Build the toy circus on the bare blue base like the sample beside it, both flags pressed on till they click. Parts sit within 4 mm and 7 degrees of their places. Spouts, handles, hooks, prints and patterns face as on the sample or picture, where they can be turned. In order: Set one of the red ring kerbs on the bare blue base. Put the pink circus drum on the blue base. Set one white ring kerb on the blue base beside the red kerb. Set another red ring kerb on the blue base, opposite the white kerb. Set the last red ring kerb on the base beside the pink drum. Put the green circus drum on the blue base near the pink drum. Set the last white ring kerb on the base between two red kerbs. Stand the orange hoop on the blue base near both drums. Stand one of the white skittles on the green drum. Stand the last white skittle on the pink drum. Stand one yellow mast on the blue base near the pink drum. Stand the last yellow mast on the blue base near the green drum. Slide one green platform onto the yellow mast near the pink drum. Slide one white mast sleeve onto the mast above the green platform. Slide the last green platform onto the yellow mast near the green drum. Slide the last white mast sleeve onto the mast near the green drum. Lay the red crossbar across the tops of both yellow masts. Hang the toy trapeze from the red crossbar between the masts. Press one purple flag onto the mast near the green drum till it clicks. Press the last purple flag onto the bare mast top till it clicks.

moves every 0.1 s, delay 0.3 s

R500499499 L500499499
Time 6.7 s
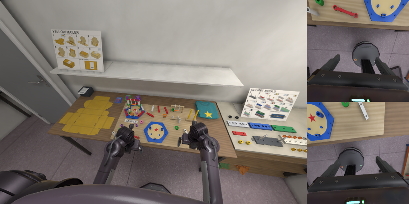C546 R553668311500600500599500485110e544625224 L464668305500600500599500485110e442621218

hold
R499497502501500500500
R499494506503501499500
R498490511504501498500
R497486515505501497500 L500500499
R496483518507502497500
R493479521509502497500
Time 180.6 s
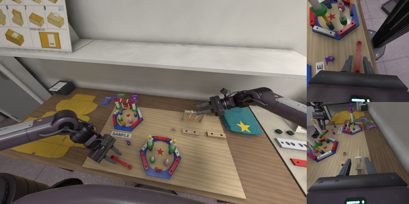C546 R563619348417554513515500599042e619552263 L452641285549585479460500408032e368552253

hold
hold
hold
L501499500
hold
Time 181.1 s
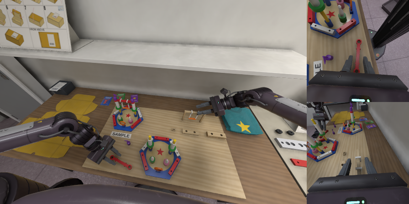C546 R563619348417554513515500599042e619552263 L452642285548585479460500408032e368552253

hold
L500500499
hold
L501501499
L504506496
L508512494500500500468
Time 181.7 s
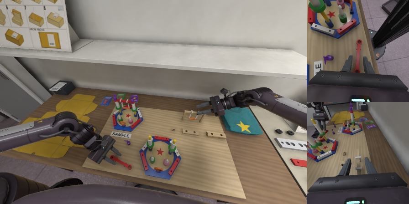C546 R563619348417554513515500599042e619552262 L452642285548585479460500408032e368552253

L509514494
L507512496
L504507497
hold
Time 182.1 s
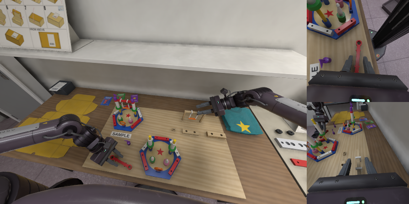C546 R563619348417554513515500599042e619552262 L455646284548585479460500408028e369553257

hold
L500493499
L501484501
L505472510500499500500
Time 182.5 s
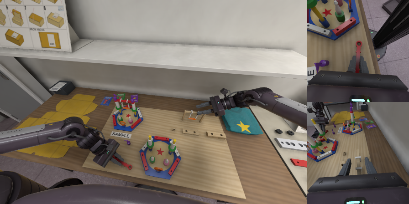C546 R563620348417554513515500599042e619552263 L456647283548585479460500408011e369553259

L509465521500498500500
L514466531500497500500
L517471538500496500500e508493531
L520474541500496500500
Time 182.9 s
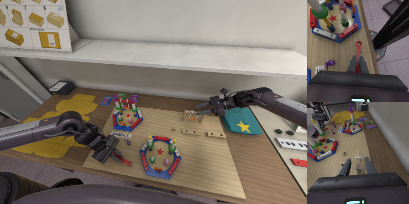C546 R563619348417554513515500599042e619552263 L458637288549585480462500408011e369552259

L522476540500496500500
L527475535500495500500
L531472529501494499500
L536471517501494499500
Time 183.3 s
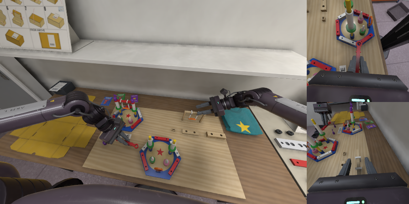C546 R563620348417554513515500599042e619552262 L467626306549585482467499406011e374550273

L540471504500495500500e520489529
L541472490500495500500e518486524
L539476479500495500500e517488520
L537478473500495500500e519492520
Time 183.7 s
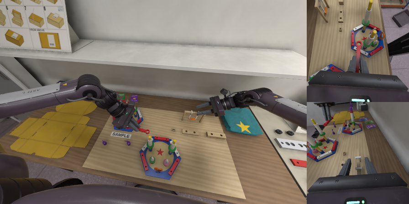C546 R563620348417554513515500599042e619552262 L485612314551585487476500403011e382546286

L536480472500496499500e521493521
L532485474500497499500e522492520
L526490478500497500500
L517496485
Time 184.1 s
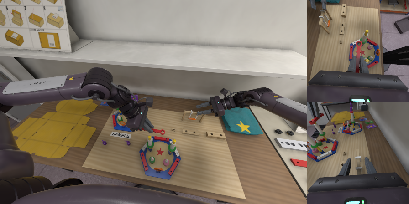C546 R563620348417554513515500599042e619552262 L499603304552585490482500402011e390541295

L508502491500499499500
L502502496
hold
hold
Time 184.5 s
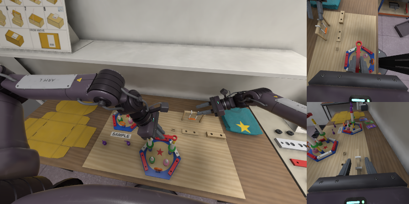C546 R563620348417554513515500599042e618552262 L508601297552585492485500401011e397539301

hold
hold
hold
hold
L498500499
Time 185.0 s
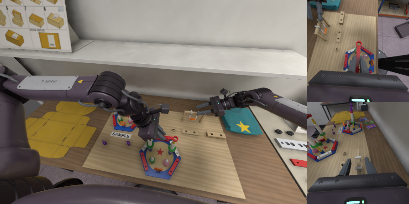C546 R563620348417554513515500599042e618552262 L508602297552585492485500401011e397539301

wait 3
L499501500
L499503500
L499504499
L499504499
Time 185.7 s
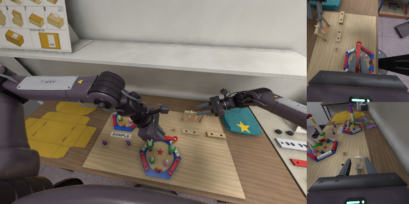C546 R563620348417554513515500599042e618552262 L508602297552585492485500401011e397540301

L499505499
L499505499
L499504499
L499504499
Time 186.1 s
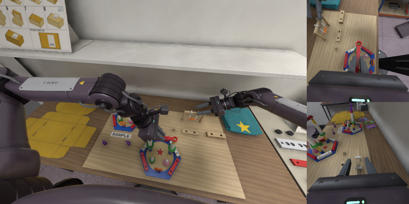C546 R563620348417554513515500599042e618552262 L508604297552585492485500401011e397541301

L499505499
L499505499
L499504499
L499504499
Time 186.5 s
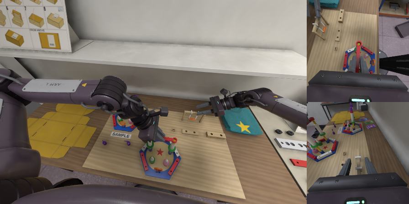C546 R563620348417554513515500599042e618552262 L508606297552585492485500401011e397542301

L499505499
L499505499
L499504499
L499504499
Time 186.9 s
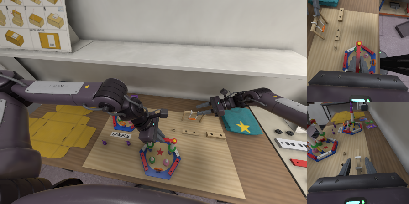C546 R563620348417554513515500599042e618552262 L508609297552585492485500401011e397543301

L499504499
L499505499
hold
L499501499
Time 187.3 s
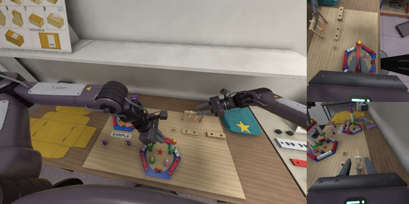C546 R563620348417554513515500599042e618552262 L508611297552585492485500401011e397544302

hold
hold
hold
L499499499
hold
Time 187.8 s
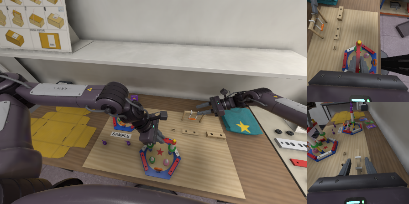C546 R563620348417554513515500599042e618552262 L508611297553585492485500401011e397545302

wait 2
R495501499 L499500499500500500513
R491504500
R487507501
R484509502500500500460
R486508502500500500460
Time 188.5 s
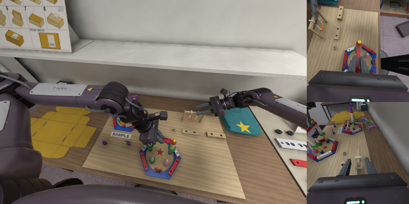C546 R562621348417554513515500599042e618553263 L508611297552585492485500401011e397545302

R491505500500500500460
R496501499
R498499499501500500470
hold
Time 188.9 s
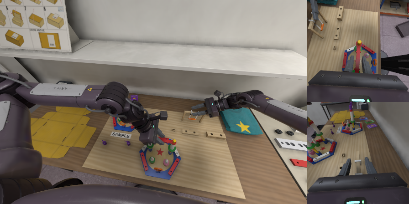C546 R557625349417554513515500599038e617555265 L508611297552585492485500401024e397545302

hold
hold
hold
R499495499 L496494499
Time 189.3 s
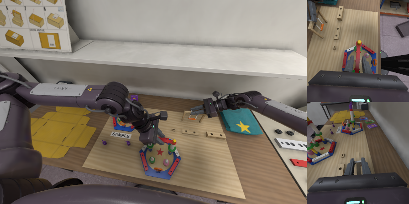C546 R556625349417554513515500599021e617555264 L508611297552585492485500401024e397545302

R499490500 L493488500
R500491504 L490480502
R501494508 L487474504500501501500
R501497511 L479476510501501503500
R499497512 L470484515501500506500
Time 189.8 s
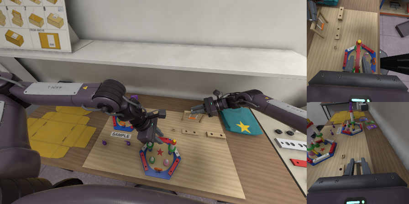C546 R556622350417554513515499599021e617554265 L505606298552585492485500401024e394543299

R494491510500500499500 L462498520501500508500
R486485507 L458510524501501509500e488498488
R472487507 L456518524501501509500e490500489
R460494506 L456523522502501509500
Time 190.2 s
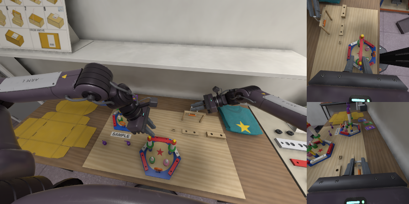C546 R556620355417554513515500599021e614554269 L493600305545589493485500401024e388539293

R453498505 L455525517502501510500
R451498502 L453525512502501510500
R457498491 L452525506502500510500
R465497478 L452524501502500511500e488501485
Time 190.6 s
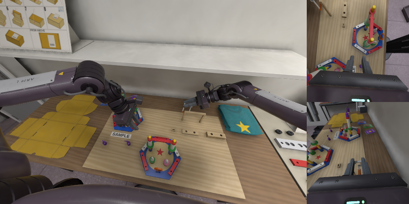C546 R540617358417555513515500599021e611555273 L473610314532594494483500401024e384541287

R473495465e511502487 L453523495503501511500e489500483
R479493456e516499480 L454522490503501510500e487506480
R480491452e515500479 L455523487502501509500
R479489452e513501481 L457522487502501509500
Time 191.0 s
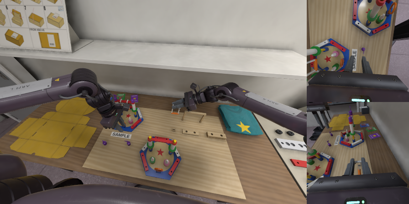C546 R524616350418555513515499599021e613557271 L452621315518598497482500402024e378543279

R478488453e511500482 L461522488502500508500
R477487455e509499484 L467521490501500507500
R477486455500499501500e507498487 L478517494501500505500
R478487456 L489512496
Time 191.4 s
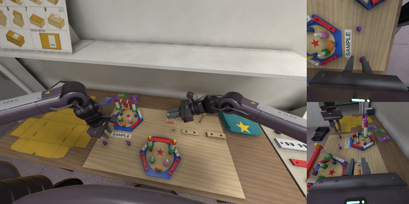C546 R514612329418555513516499599021e619557261 L433631310505600499481500402024e372548268

R481490460 L497505498
R484494465 L500501499
R489500476
R494504488
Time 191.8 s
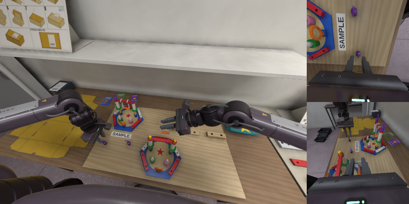C546 R504606311417554513515499599021e622556256 L426637309501600500481500402024e371550264

R498504495
hold
hold
hold
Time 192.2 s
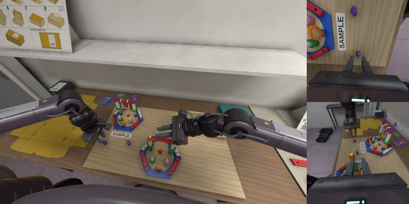C546 R501607304417554513515500599021e622557255 L426637309500600500481500402024e371550265

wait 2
R502500499 L501499499
hold
L501499498
R501499499
hold
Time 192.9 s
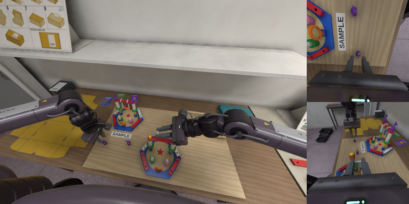C546 R501607304417554513515500599021e622557255 L427637309501600500481500402024e371550265

hold
R500499497
R499499495
R499500494
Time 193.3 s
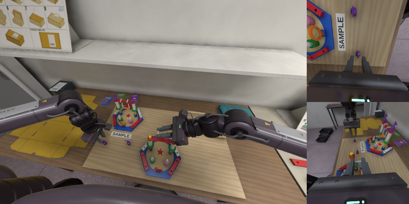C546 R502607304417554513515500599021e623557255 L427637309500600500481500402024e371550265

R500500494
R500500494
R500499494
R500499494
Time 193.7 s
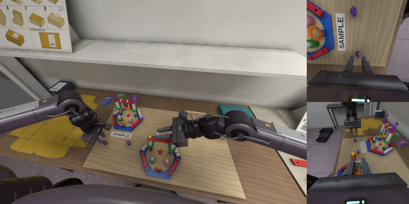C546 R501607302417554513515500599021e623558254 L427637309501600500481500402024e371550265

R500500494
R499500494
R499500494
R500501495
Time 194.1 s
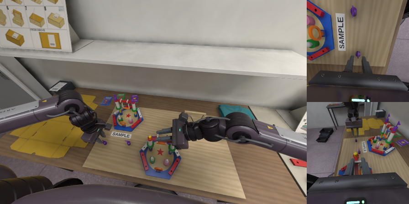C546 R501607300417554513515500599021e623558253 L427637309501600500481500402024e371550265

R500503497
R500504499
R501505499
R501504500
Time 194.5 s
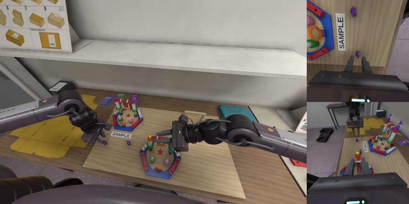C546 R500608298417554513515500599021e623558253 L427637309500600500481500402024e371550265

R501503500
R500502499
hold
hold
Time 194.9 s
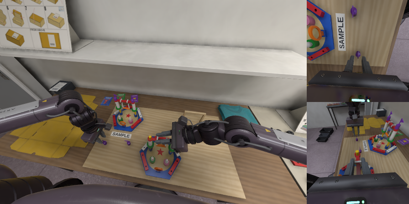C546 R501610299417554513515500599021e623559253 L427637309500600500481500402024e371550265

hold
R501499499500500500513 L501508499500501501500
L501516498500501501476
L501518498500501500500
L500515499
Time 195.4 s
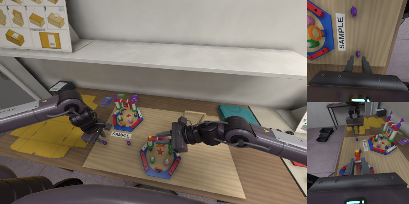C546 R500610299417554513515500599021e623559253 L427637309500600500481500402024e371550266

L500508499
L500502499
hold
hold
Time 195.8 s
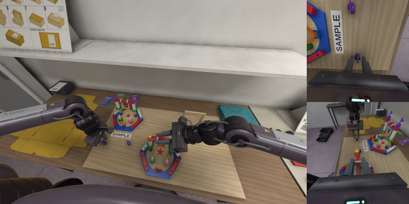C546 R501610299417554513515500599033e623559253 L427645308500600500480500402021e372550267

hold
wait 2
R506496498 L501494500
R512491497 L504487501
R516488497 L515478503
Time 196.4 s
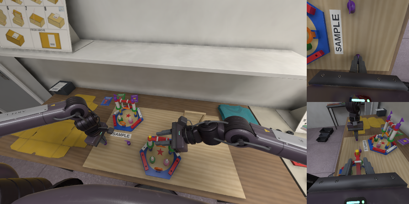C546 R501610299417554513515500599034e623559253 L427645308500600500480500402002e372550267

R519487497500500498516 L526473507500499500500
R530487500498500491500e505482485 L534471511e519484537
R542489503497500484500 L540472513500499500500e525477542
R551495505497500479500 L542473513e529469540
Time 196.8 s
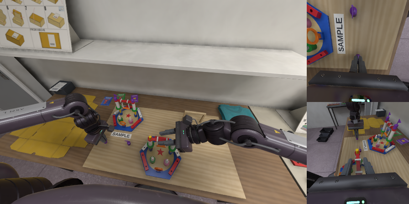C546 R506606298417555513515500599034e626556246 L431638310500600500480500402002e374548272

R555501506496500476500 L543473510500499500500e533464536
R556504506496500474500 L543471506e535460529
R556507507496500473500 L542472501500499500500e536462523
R555507507495500472500e492481523 L541472494e536465517
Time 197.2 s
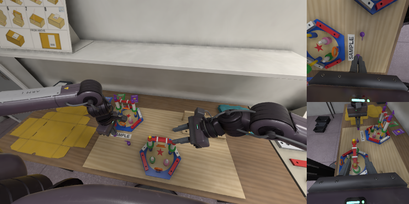C546 R525603300434574510515500599050e627548242 L448626316500600500481500402002e386535289

R554506506495500472500e489473524 L541472489500499499500e534467511
R551505506496500474500e488472521 L539473483
R547504506497500477500e487470517 L538473478500499499500e531475505
R535503504497500483500e488474513 L536475476e531474501
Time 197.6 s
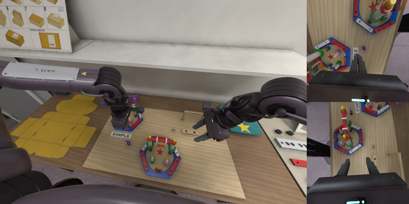C546 R549606303468595505515500599050e624540249 L467613315499600500483500402002e402519297

R522501502498500489500e491481509 L533477476500499500500e529479500
R510500500499500494500 L529482478e526487502
L525487481e522492504
L516494488e515496504
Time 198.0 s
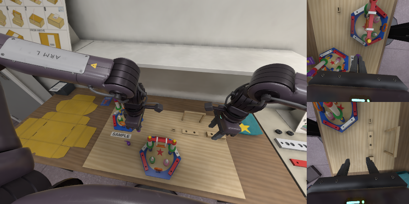C546 R567608306496600500515501599050e620529254 L484602306500600501484501401002e415508298

L508501494e508500503
L502502497
hold
hold
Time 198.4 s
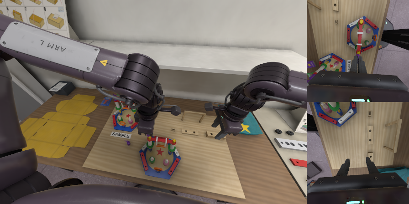C546 R569608306500600499515501599050e619529255 L493598300499600500485500401002e422506299

hold
hold
hold
R498500499 L498500500
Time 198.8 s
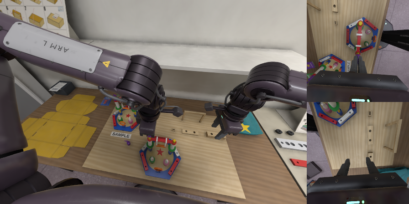C546 R569608306500600499515501599050e619528254 L494598299500600500485500401002e423506299

R497500499
hold
hold
R499499499
L499500499
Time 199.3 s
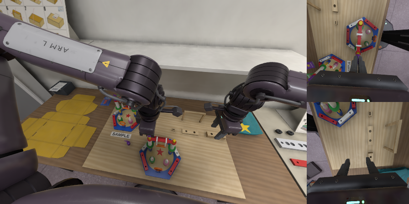C546 R568608306500600499515501599050e619528255 L494598300500600500485500401002e422506299

L499501499
L499503499
L499504499
L499505499
L499505499
L499504499
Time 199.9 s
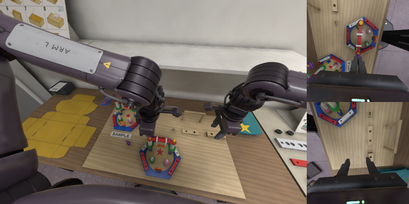C546 R568608306500600499515501599050e619528255 L494600300500600500485500401002e423506300

L499504499
L499505499
L499505499
L499504499
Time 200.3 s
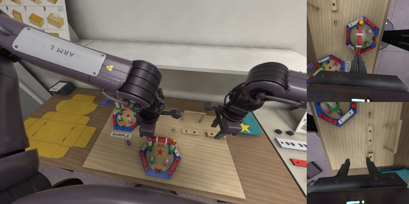C546 R568608306500600499515501599050e619528255 L494601300500600500485500401002e423507301

L498504499500499500500
L498505499
L499505499
L499504500
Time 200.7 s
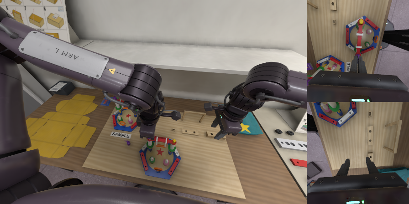C546 R568608306500600499515501599050e619528255 L494604300499600500485500401002e424508302

L498504500
L498505499
L499500499
hold
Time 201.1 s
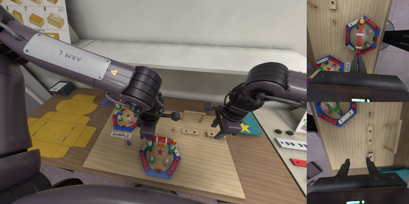C546 R568608306500600500515500599050e619528255 L494605300500600500485500401002e424509302

L499500500
hold
hold
hold
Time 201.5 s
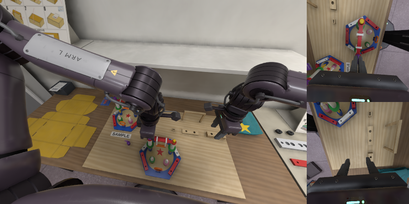C546 R568608306500600499515501599050e619528255 L494605300499600500485500401002e424509302

L498504499
L497508499500501499500
L497512499
L497515499
L497517499
